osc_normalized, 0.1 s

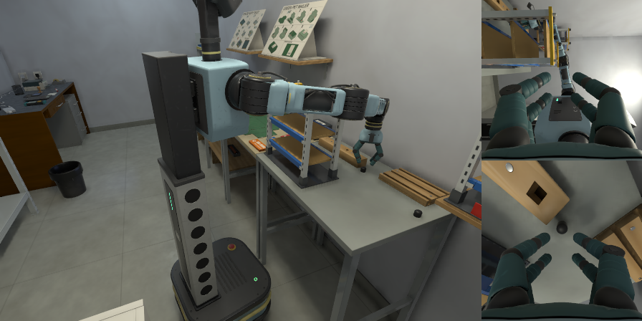R 588 -272 843, -8 -5 -100, 57 -82 -1, 32, tips 19 -24 131, 19 24 131, -19 24 131, -19 -25 131. L 330 255 1141, 17 -99 -1, -3 -2 100, 31, tips 19 23 131, 19 -23 131, -19 -23 131, -19 23 130. Base. Camera -319 -810 1350, 44 76 -47, 86 -51 -3

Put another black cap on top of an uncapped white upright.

[0.000, 0.000, 0.000, 0.000, 0.000, 0.000, 0.42, 0.000, 0.000, 0.000, 0.000, 0.000, 0.000, 0.000, 0.000, 0.000, 0.000, 0.000, 0.000, 0.000, 0.000, 0.000, 0.000, 0.000, 0.000, 0.46, 0.000, 0.000, 0.000, 0.000, 0.000, 0.000, 0.000, 0.000, 0.000, 0.000, 0.000, 0.000, 0.000, 0.000, 0.000]
